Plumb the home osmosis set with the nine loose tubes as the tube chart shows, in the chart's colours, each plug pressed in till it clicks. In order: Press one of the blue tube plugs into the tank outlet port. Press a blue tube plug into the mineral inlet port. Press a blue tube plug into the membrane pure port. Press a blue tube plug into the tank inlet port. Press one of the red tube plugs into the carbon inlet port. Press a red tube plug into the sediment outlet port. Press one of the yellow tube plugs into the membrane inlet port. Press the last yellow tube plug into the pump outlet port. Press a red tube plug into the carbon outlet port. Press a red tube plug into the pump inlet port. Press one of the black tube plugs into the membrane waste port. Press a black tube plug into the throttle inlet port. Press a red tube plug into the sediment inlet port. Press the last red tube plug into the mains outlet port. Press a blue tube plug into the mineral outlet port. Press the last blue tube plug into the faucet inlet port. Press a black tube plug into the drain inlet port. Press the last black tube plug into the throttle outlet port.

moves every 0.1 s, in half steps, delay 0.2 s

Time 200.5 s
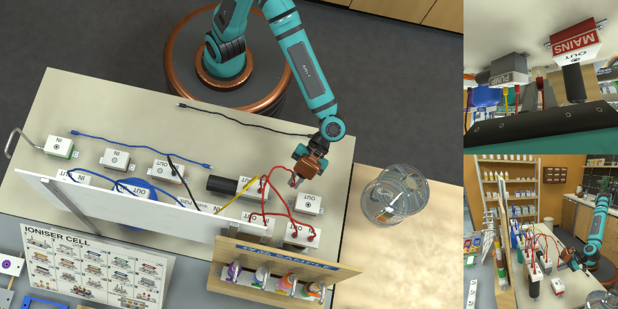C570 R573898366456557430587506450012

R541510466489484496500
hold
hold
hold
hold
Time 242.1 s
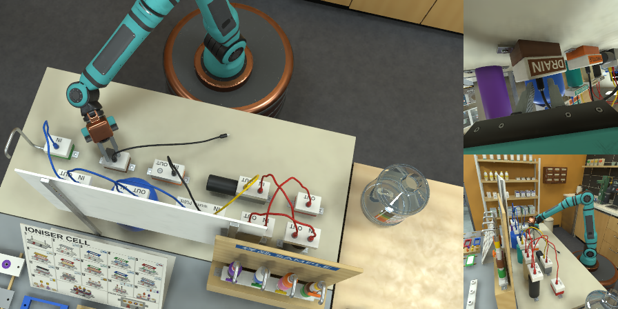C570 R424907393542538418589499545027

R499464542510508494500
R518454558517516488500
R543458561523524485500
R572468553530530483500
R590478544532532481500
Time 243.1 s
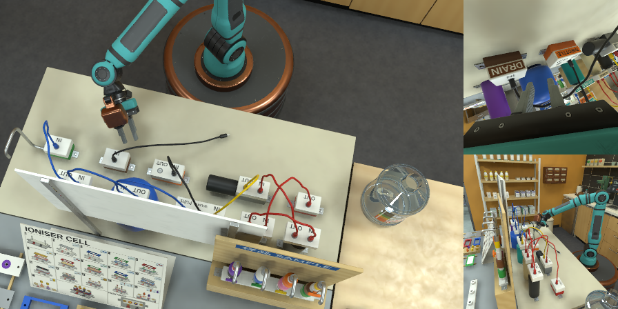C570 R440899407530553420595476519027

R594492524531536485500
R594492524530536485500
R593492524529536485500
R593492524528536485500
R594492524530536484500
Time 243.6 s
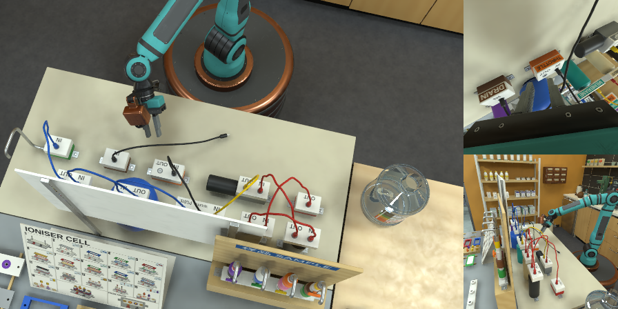C570 R460898411517568429592463486027

R597492525529538484500
R600492524529538486500
R605492524529538486500
R608494524530538488500
R616494527531538486500
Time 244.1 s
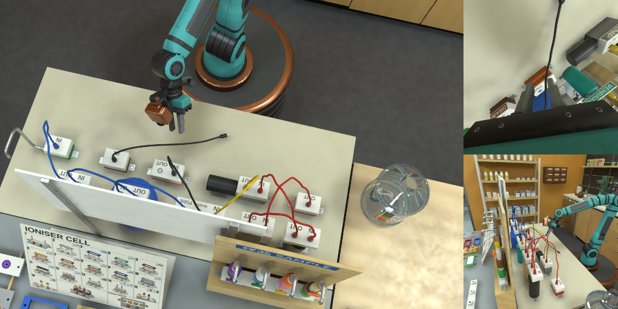C570 R478897415509579439582459459027

R623494527531538486500
R624500524529536485500
R619510520527532486500
R595528513525526485500
R569542505520518488500
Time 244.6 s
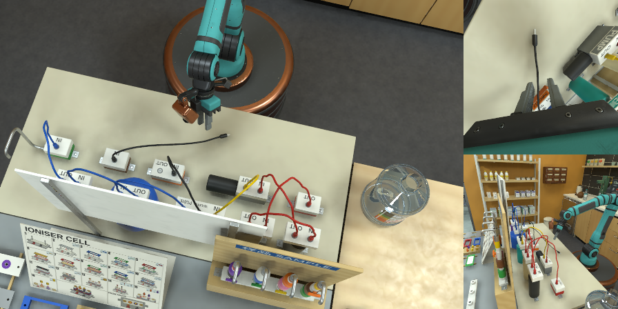C570 R503897420502590457562465430027

R540538500513512490500
hold
hold
hold
hold
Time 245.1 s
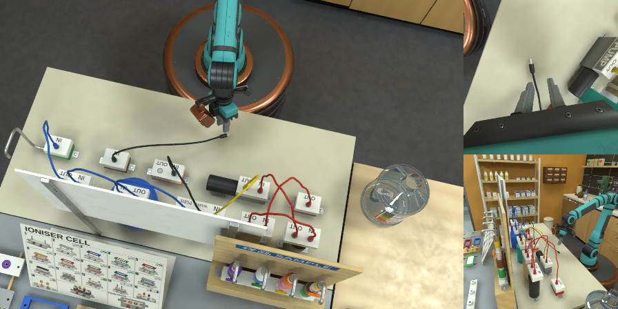C570 R514903421504594466552469420027

hold
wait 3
R503520507504500493494
R504540512508500484500
R506560516512500474500
R505564515514498471500
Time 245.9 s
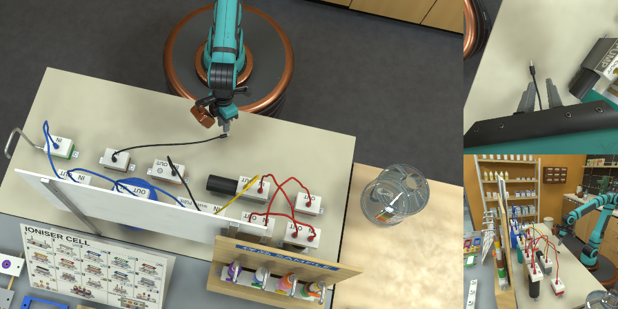C570 R514904422506594468551469420021

R502562508512498477500
R499556497507500484500
R497548489505500491500
R495544485
R493532487501500498500
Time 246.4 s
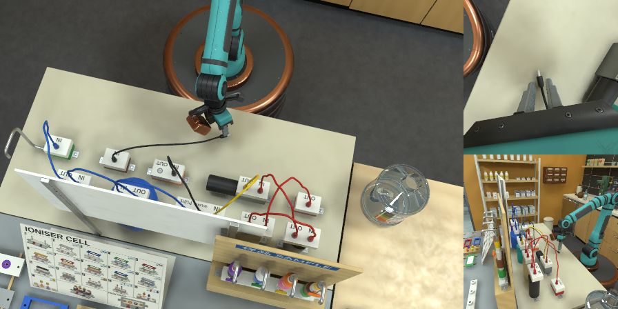C570 R515918422521594475547468418021

R496522491
hold
R501504498
R500500500
R500498500500500500479
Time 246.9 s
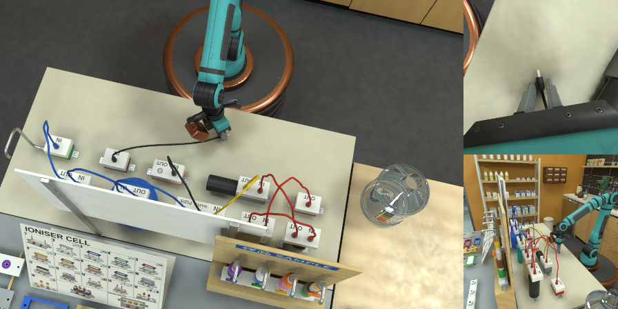C570 R514923420522594476546468417021

hold
hold
hold
hold
hold
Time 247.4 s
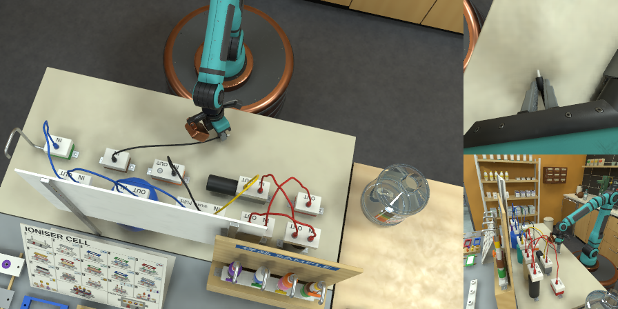C570 R514923420522594476546468417013

R495476504493496505500
R487454507485490510500
R471440502477484517500
R454440491472480520500
R442448479469476523500
R434458472468476524500
R433464469469474526500
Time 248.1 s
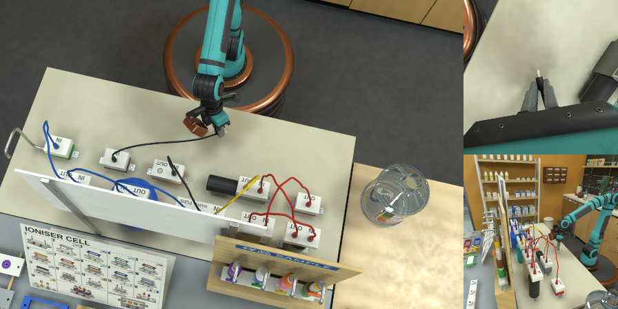C570 R510915420518593468554463425013

R432468468467474527500
R437470467467474527500
R437472467468474527500
R439474466468474527500
R441474465468474528500
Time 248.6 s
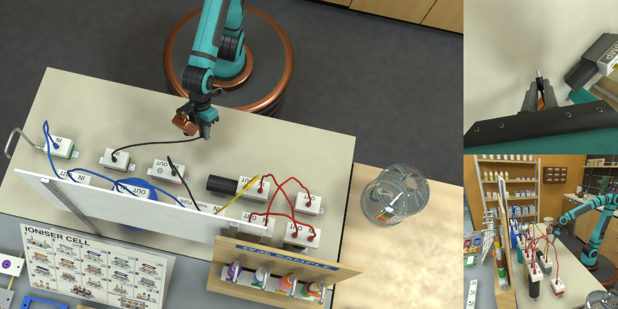C570 R497908414510586451573460445013

R442474464468474528500
R444474465469472527500
R445476463469472529500
R445476460470474528500
R444476458469474528500
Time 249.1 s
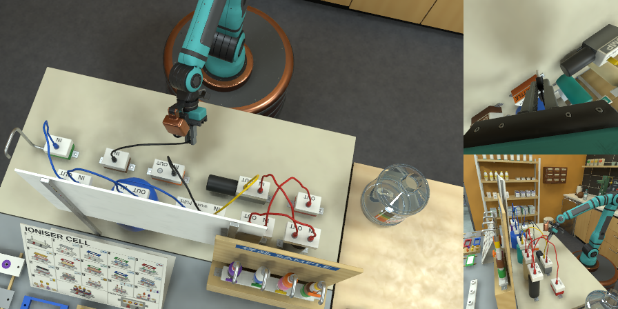C570 R484903406506574433589466471013

R442476456468476528500
R440476452467476529500
R440476448468476529500
R438478439469476529500
R441482435467476528500
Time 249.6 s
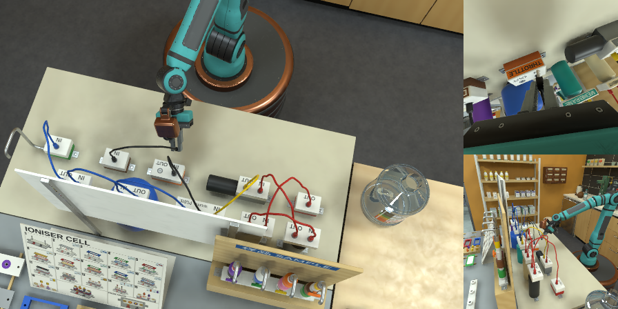C570 R473899397506560420598480493013

R447496440470478524500
R459510451473480521500
R474512468481486515500
hold
hold
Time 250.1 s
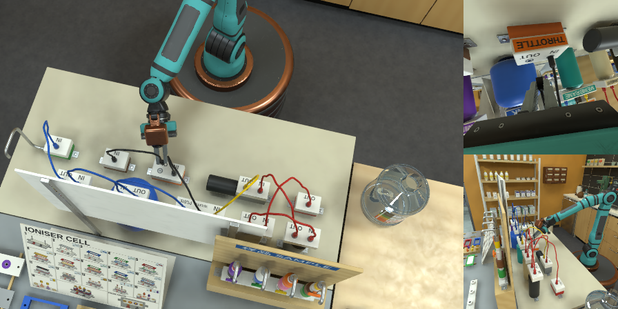C570 R463897386510546412599496509013

hold
hold
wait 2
R500508502498502498500
R499518504496502498500
R499524504
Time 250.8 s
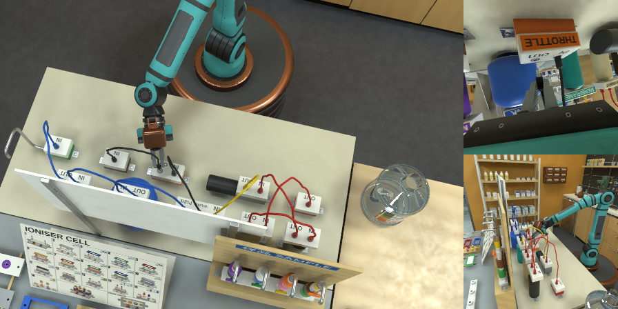C570 R462899384512542410599500513013

R502524502
R502524502
R502526502
R502526502
R502526502
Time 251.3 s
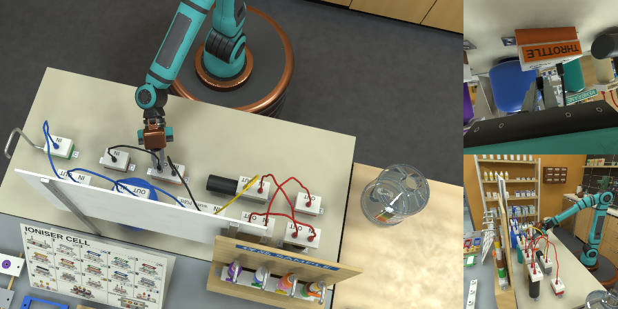C570 R462903384511540409599499512013

R502526502
R502526502
hold
hold
hold
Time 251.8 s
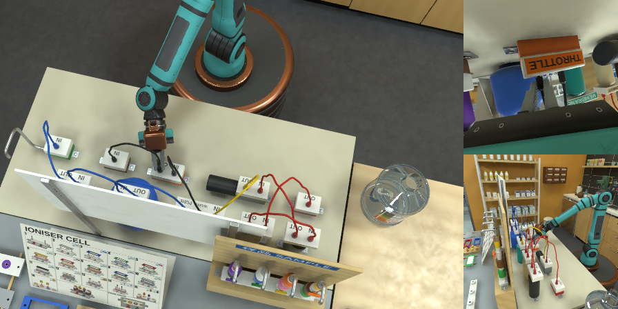C570 R462907384511539409599500512013

hold
R502508502
R502502502
R502500502
hold
R502500502
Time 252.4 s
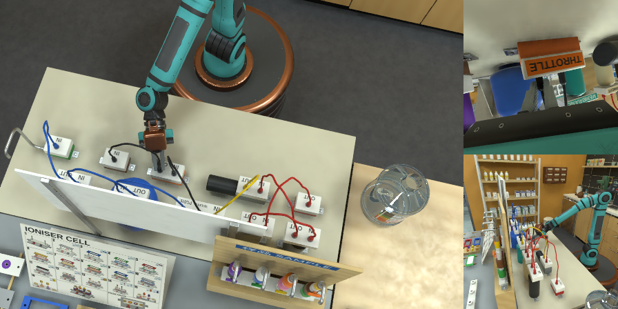C570 R462907384511539409599500512013

hold
hold
R502496502500500500509
R502492502500500500514
hold
hold
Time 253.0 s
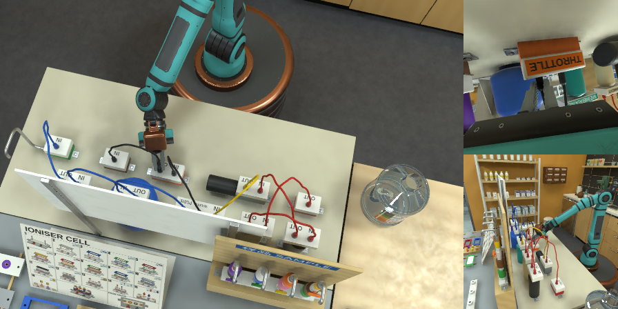C570 R462907384511540409599499512027

hold
hold
R500484518
R497468538
R499446562502500498500
R503430577502502496500
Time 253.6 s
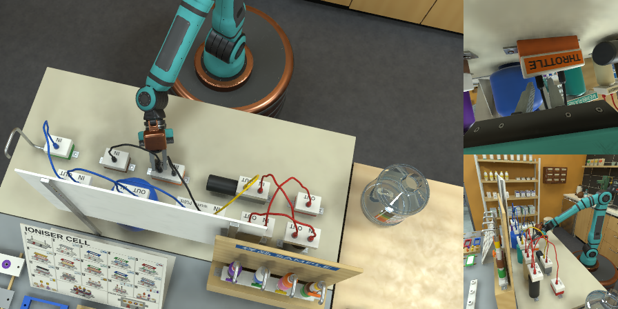C570 R462906385511540409599499512027

R514414584503506494500
R524406585505508495500
R535398584507510495500
R540396580509510495540
R543396580508512495540
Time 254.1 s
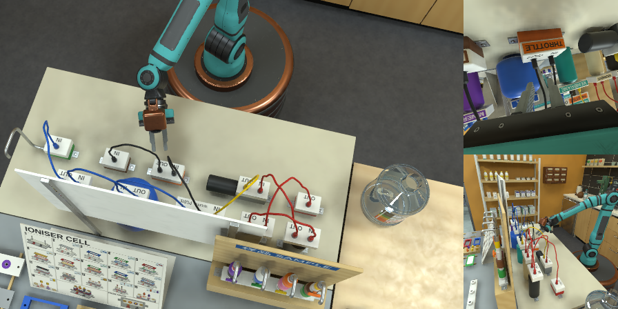C570 R464891400510541409599496509027

R544396579508514497540
R546396579508514498540
R545396580508514500540
R545396579506516500523
R544396580506516502500
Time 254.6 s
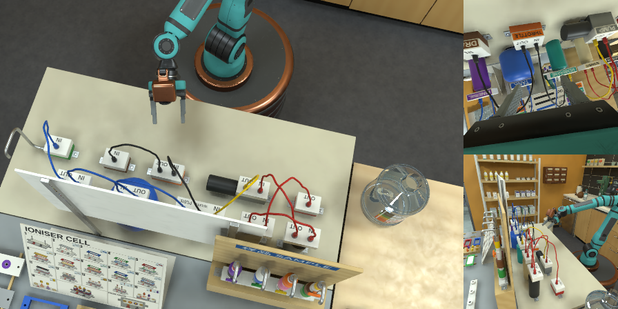C570 R471873414504546411600493501087

R546396581504518504500
R546394580502518506500
R546394581498518506500
R544394578495516507500
R542400575493514507500
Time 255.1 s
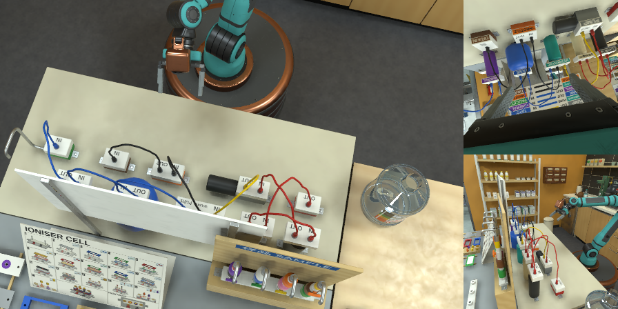C570 R480853430494549413599495490110

R539406571491514505500
R535418561489512506500
R530430551489510504500
R519452533491506504500
hold
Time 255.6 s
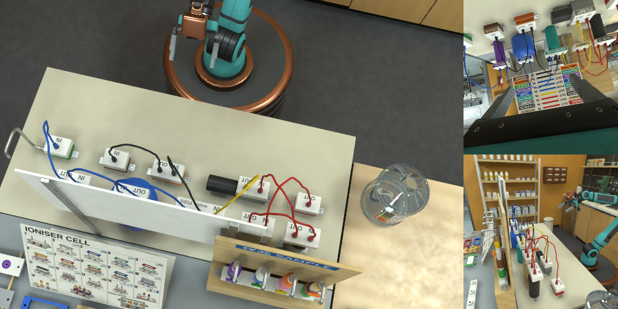C570 R488833444483545412598499480110

hold
hold
R500500500
hold
hold
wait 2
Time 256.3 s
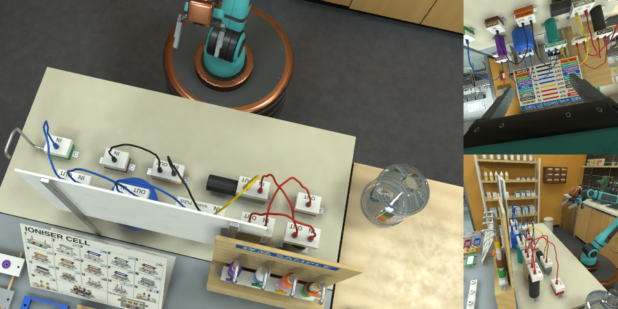C570 R491827449479541411597500477110

hold
hold
R499502496
hold
hold
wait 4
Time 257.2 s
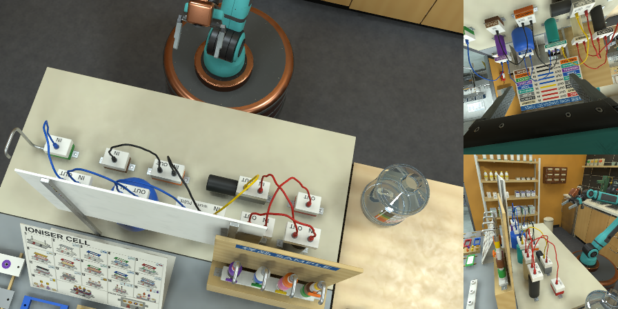C570 R491828448480541411597500477110

hold
hold
hold
hold
hold
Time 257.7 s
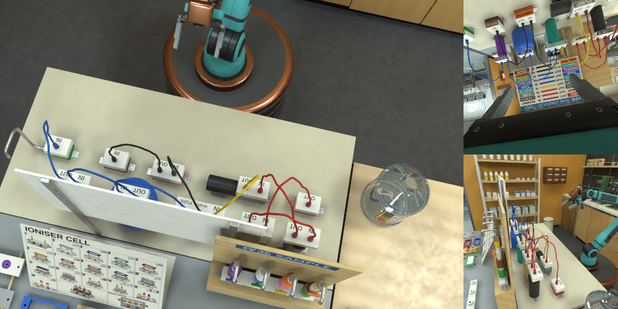C570 R491828448480541411597500477110

done
